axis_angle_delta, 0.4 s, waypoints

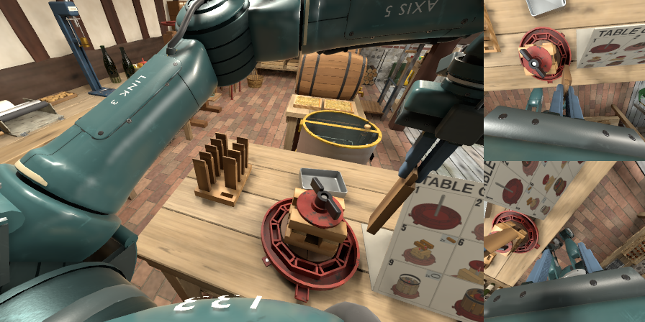R 297 -250 369, -1 -1 -100, -46 -89 1, 52. L 414 -90 333, -1 0 -100, -13 -99 0, 7. Base. Head 29 40. Camera 104 40 531, 67 37 -64, 48 -88 0

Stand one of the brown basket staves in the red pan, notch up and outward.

right position: 0.0 0.0 0.0
left position: 0.0 -0.2 -11.1; rotation: -0.41 -0.22 -0.89 1.2; gripper: 0.0
base: 0.0 0.0 0.0
